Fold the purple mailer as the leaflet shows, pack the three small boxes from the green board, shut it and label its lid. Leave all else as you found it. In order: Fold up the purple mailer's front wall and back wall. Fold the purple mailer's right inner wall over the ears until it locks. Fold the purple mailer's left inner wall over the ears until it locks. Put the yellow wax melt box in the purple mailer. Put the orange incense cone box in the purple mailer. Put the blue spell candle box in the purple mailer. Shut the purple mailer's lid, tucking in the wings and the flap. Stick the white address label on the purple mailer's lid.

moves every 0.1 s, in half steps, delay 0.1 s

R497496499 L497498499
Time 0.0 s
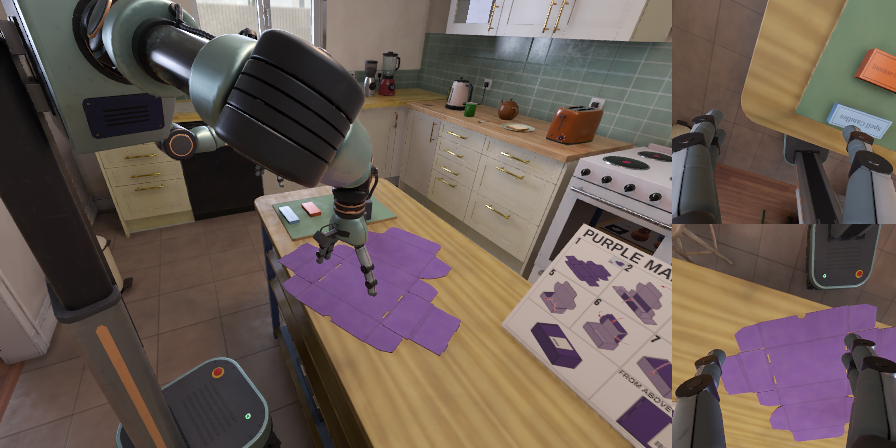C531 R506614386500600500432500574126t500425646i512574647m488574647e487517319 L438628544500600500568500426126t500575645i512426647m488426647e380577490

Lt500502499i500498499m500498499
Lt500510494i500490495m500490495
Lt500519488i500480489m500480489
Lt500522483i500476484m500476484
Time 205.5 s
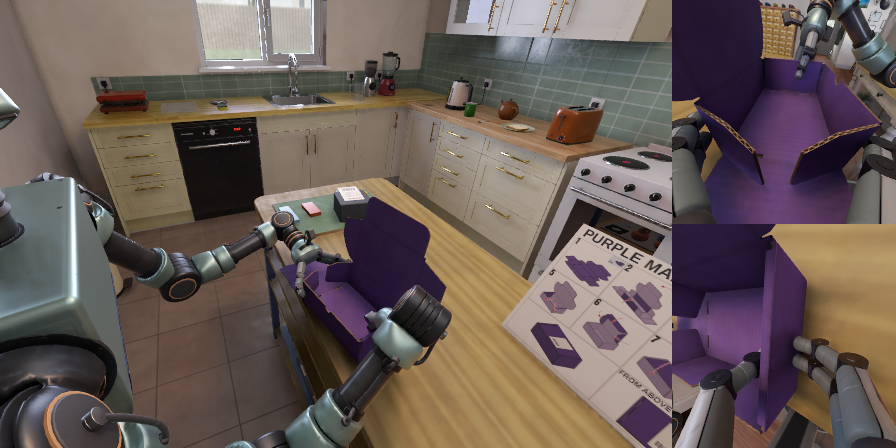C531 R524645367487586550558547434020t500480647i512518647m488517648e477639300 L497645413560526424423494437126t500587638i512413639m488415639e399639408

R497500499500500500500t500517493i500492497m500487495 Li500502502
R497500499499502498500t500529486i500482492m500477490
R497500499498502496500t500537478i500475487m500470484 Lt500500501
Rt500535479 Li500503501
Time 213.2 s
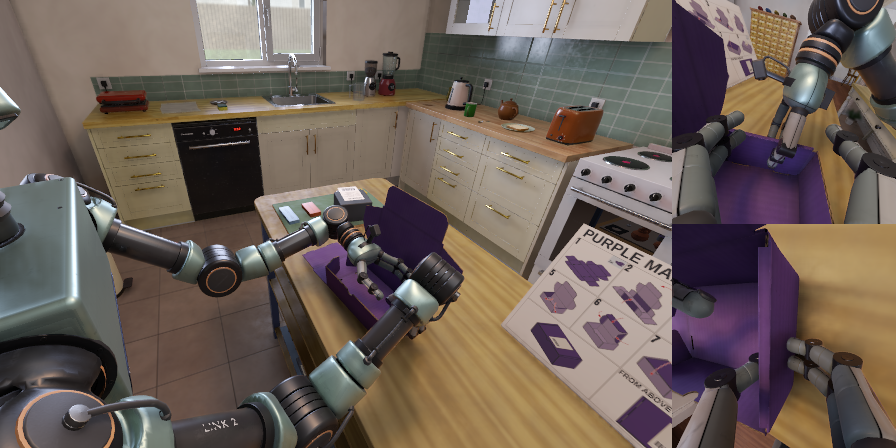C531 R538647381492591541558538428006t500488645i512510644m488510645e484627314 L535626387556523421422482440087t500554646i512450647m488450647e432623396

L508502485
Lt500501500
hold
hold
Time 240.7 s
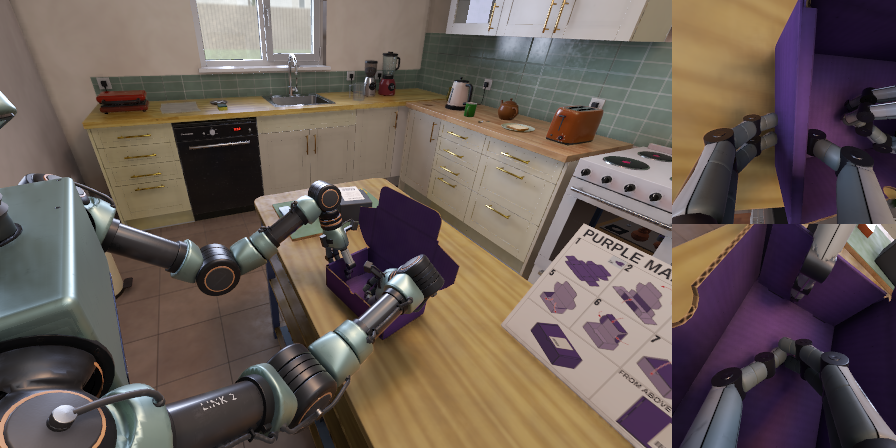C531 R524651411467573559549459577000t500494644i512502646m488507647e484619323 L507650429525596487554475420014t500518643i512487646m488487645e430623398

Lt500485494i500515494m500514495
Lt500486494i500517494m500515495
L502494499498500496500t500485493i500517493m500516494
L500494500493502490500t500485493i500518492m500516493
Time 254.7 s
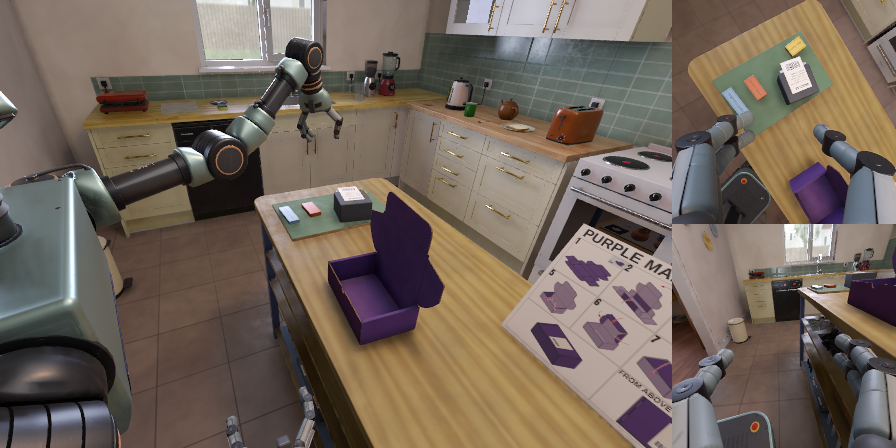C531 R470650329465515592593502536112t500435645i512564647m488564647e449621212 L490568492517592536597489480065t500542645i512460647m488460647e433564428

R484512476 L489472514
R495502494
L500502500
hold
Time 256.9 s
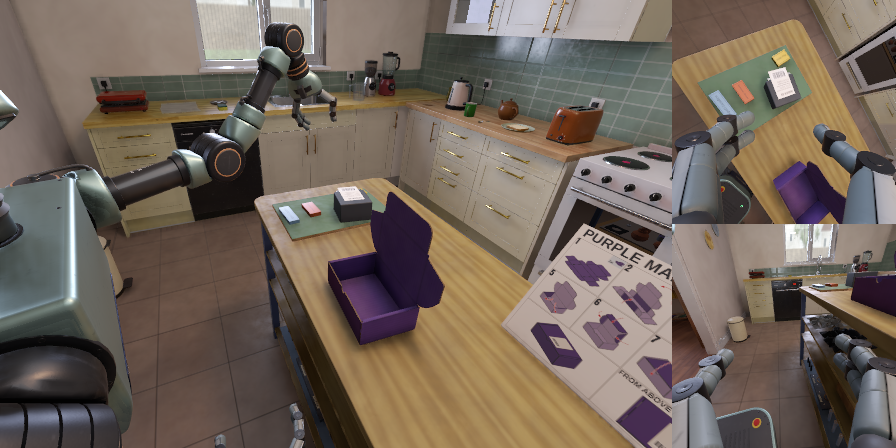C531 R467652324465514593594500535112t500435645i512564647m488564647e449614207 L488559490534587537594472480065t500542645i512460647m488460647e431567431

R497468499e495472503 L497466499e500466500
R497454499e500458500 L496452500e500452500
R497444499e514444493 L496444500e499442498
R499444498e513444494 L497446499e499444498
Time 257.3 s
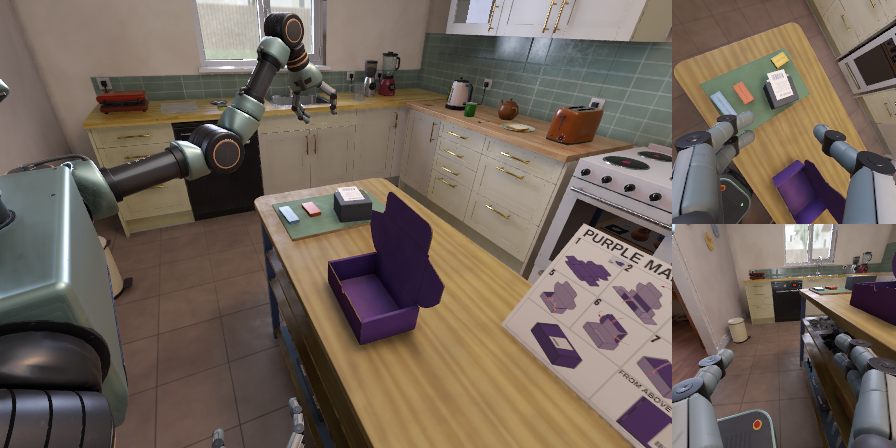C531 R467646324465514593594500535112t500435645i512564647m488564647e449608207 L488552490534587537594472480065t500542645i512460647m488460647e431561431

R499450498e505452497 L499450498e502450499
R499456498e496460502 L497456499e500456500
R497454499e498458501 L497454499e500454500
R497452499e498458501 L496454500e500454500
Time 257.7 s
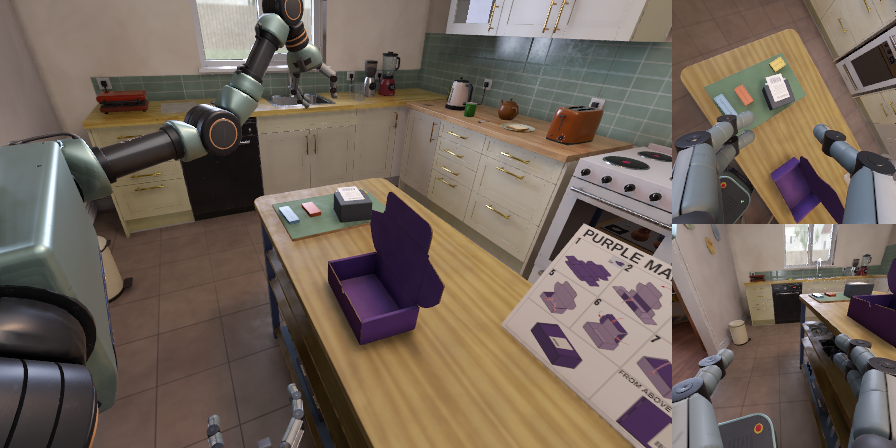C531 R467636324465514593594500535112t500435645i512564647m488564647e451597206 L488542490534587537594472480065t500542645i512460647m488460647e431550431

R497452499e496458502 L497452499e500452500
R499462498e486470507 L497462499e500462500
R499474498e482482509 L497474499e500474500
Re489494505
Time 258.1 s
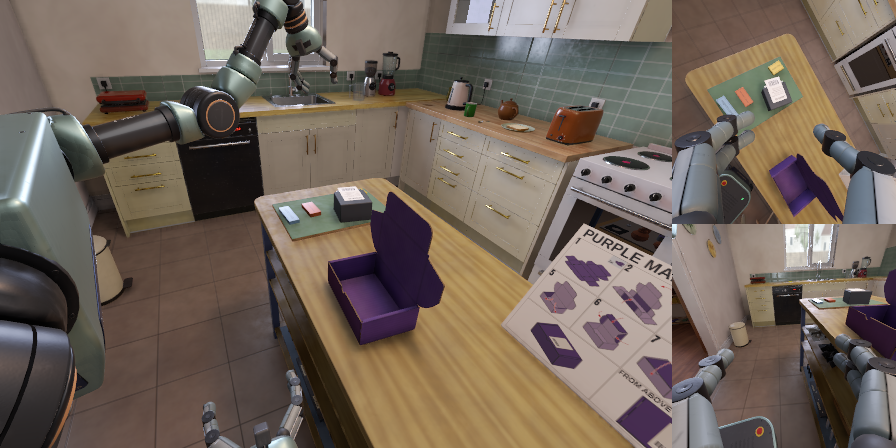C531 R467627324465514593594500535112t500435645i512564647m488564647e450588207 L488533490534587537594472480065t500542645i512460647m488460647e431541431

hold
hold
hold
hold
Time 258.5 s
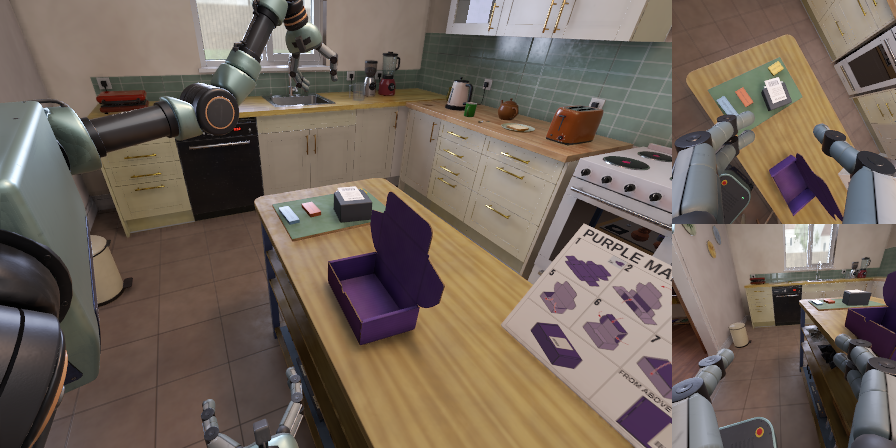C531 R467625324465514593594500535112t500435645i512564647m488564647e448587208 L488532490534587537594472480065t500542645i512460647m488460647e431540431

B500501499
B502507493
B506517484
B511528473
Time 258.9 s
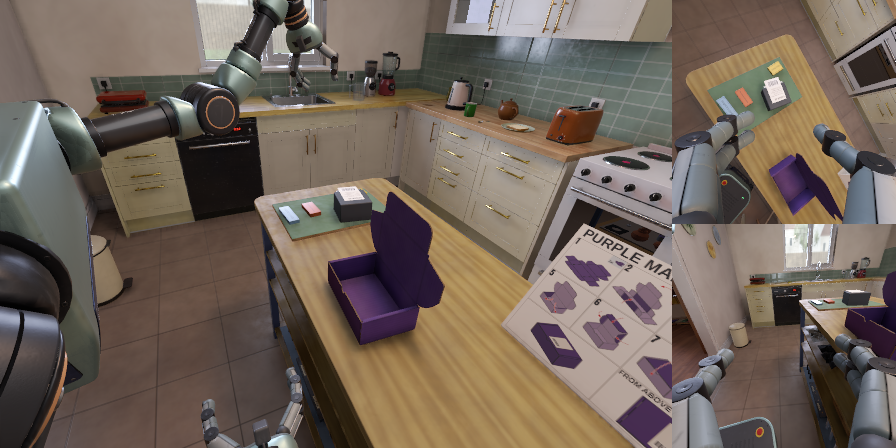C531 R467625324466514593594500534112t500435645i512564647m488564647e447587208 L489532489534587537594472479065t500542645i512460647m488460647e431540431

R497498508500500500500 B515537464
B519546455
B522553449
B525558443
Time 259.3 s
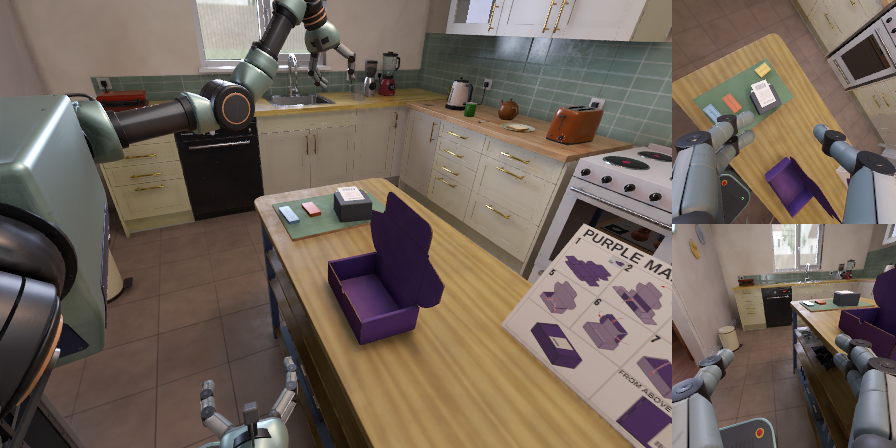C531 R464625332475514596597500525112t500435645i512564647m488564647e433588219 L503532495538587533591472470065t500542645i512460647m488460647e439540443

B526561439
B527563437
R498498501 B526562438
B526562438
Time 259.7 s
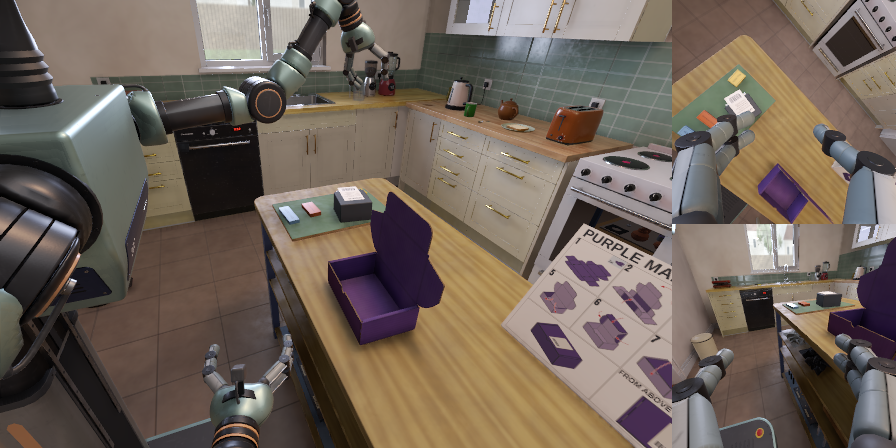C531 R462625347492514599600500508112t500435645i512564647m488564647e411587240 L528532501543587526585472455065t500542645i512460647m488460647e456540460

B525558442
B523553448
B519545455
L497496495500500500500 B515537463
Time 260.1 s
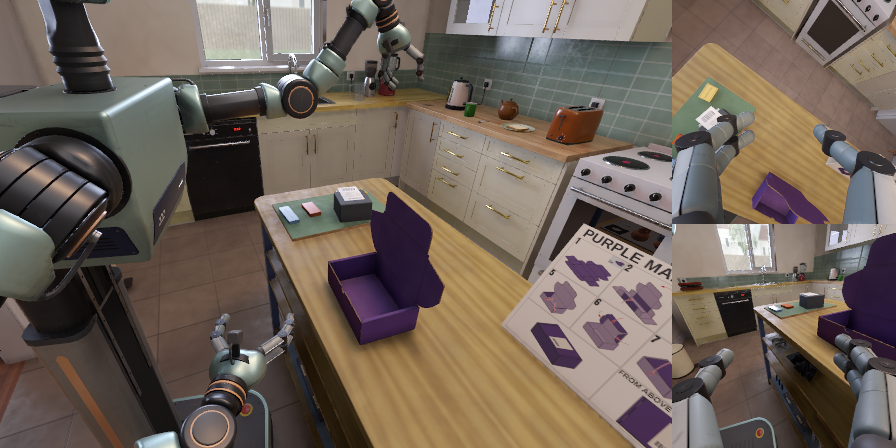C531 R462625362509514599600500491112t500435645i512564647m488564647e394587265 L553532502546587518576472441065t500542645i512460647m488460647e476540473

B511528472
L493492490 B507518482
hold
hold
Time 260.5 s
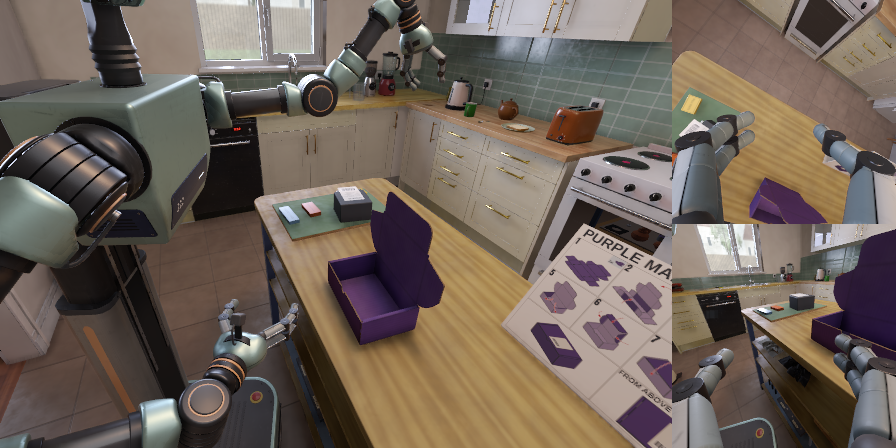C531 R463625369518514597598500482112t500435645i512564647m488564647e387587278 L566532501548587514570472435065t500542645i512460647m488460647e486540479

hold
hold
hold
hold
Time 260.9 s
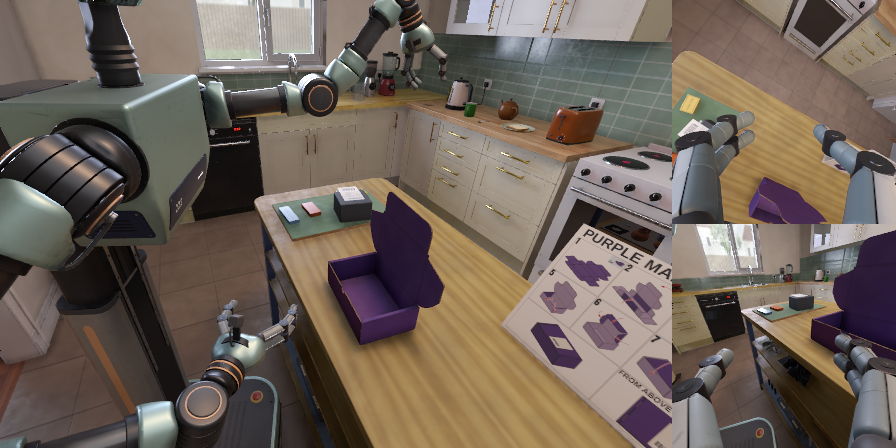C531 R463625368518514597598500482112t500435645i512564647m488564647e387587278 L566531499548587514570472435065t500542645i512460647m488460647e486540479

hold
hold
hold
L487516510516518492500
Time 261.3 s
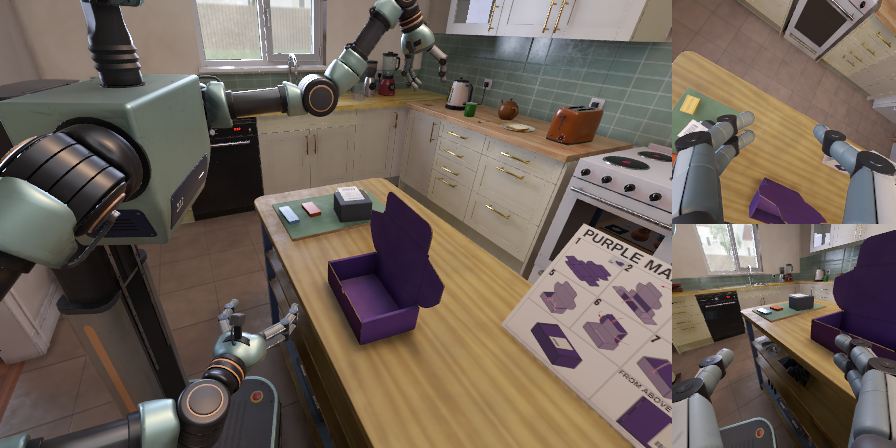C531 R463625369518514597598500482112t500435645i512564647m488564647e387587278 L566532500548587514570472435065t500542645i512460647m488460647e486540479

L481538525535534485500
L472556535545546487500
L472554538547550496500
L470558539549552505500
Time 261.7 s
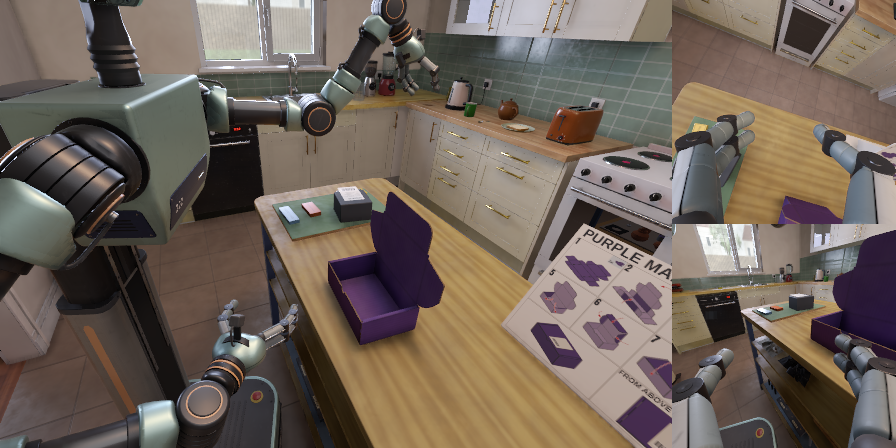C531 R463625369518514597598500482112t500435645i512564647m488564647e387587278 L563538504557579520553483417065t500542645i512460647m488460647e485556483

L472558538550550512500
L472558538550552516500
L472558538549552519500
L474556539548550521500
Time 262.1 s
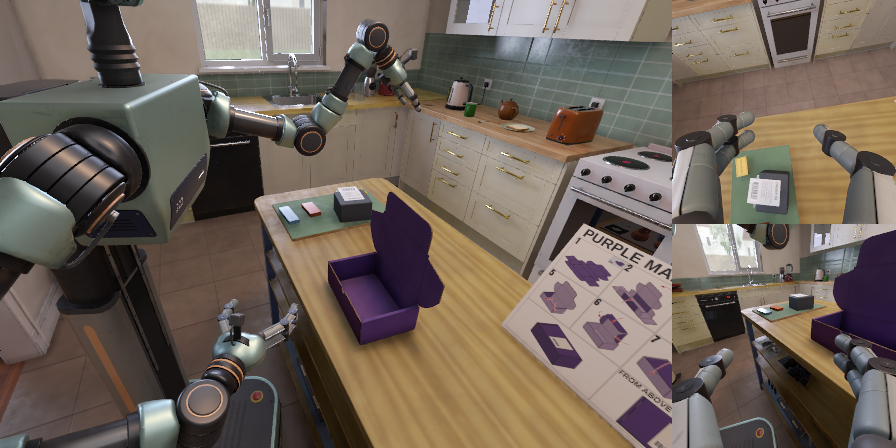C531 R463625369518514597598500482112t500435645i512564647m488564647e387587278 L558551512561575526518518403065t500542645i512460647m488460647e477572491

L474556539547550524500
L473554537546550527500
L472556538544550528500
L472556538542552529500
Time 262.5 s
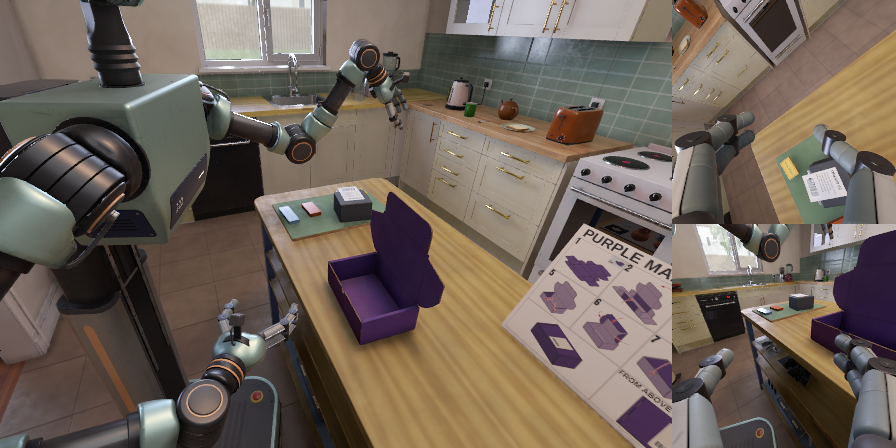C531 R463625369518514597598500482112t500435645i512564647m488564647e387587278 L553563520558576530479549416065t500542645i512460647m488460647e469580498

L472556538540552532500
L474556539538552533500
L474558539538554533500
L472558540536554534500
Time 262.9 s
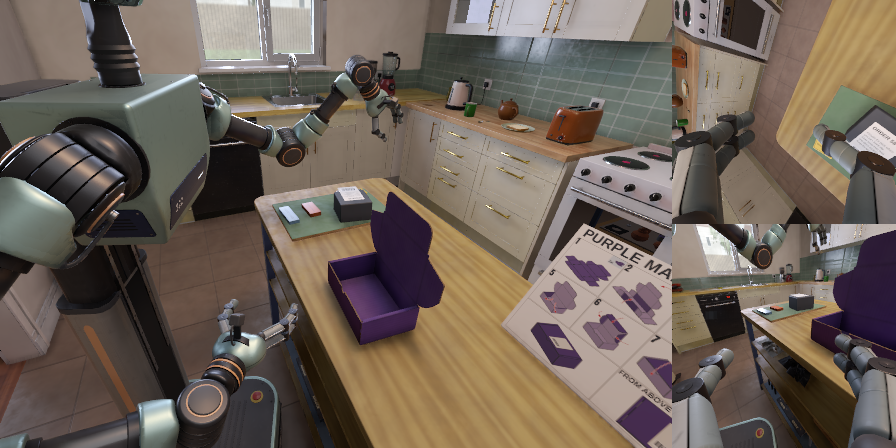C531 R463625369518514597598500482112t500435645i512564647m488564647e387587278 L547575528552579532440561448065t500542645i512460647m488460647e461585504

L472558540532556536500
L471558541531556536500
L472558540529556537500
L471562542525560539500
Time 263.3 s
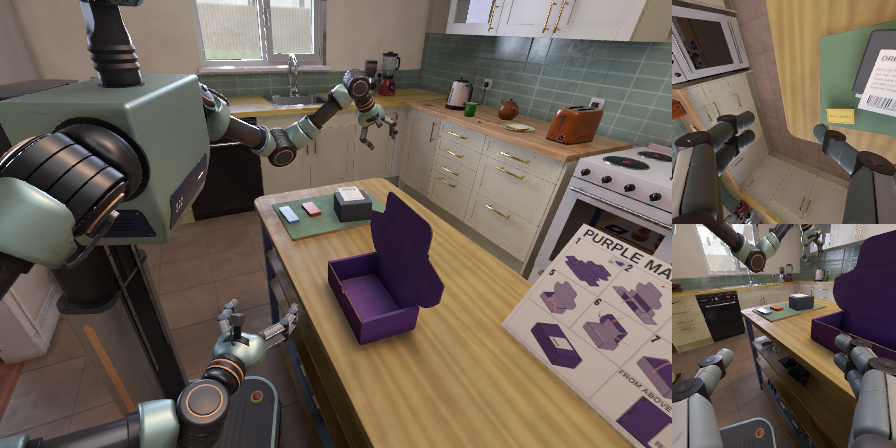C531 R463625369518514597598500482112t500435645i512564647m488564647e387587278 L542588536545584532413549492065t500542645i512460647m488460647e453587510

L471562542523560538500
L470564543517562536500
L468566544513562536500
L468568549508564536500
